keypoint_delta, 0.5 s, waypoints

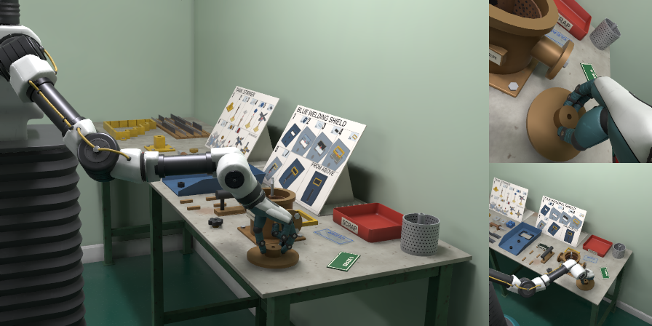R 78 542 1346, 0 100 0, 95 0 30, 30, tips 15 24 124, 24 69 126, 5 69 125, -10 43 56, -22 41 51. Base. Camera 577, 0 24 97, 100 -2 0

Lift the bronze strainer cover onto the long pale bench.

R500502500513500504487500496t501510497i499494499m500495498r500500500l500500500 B500500500
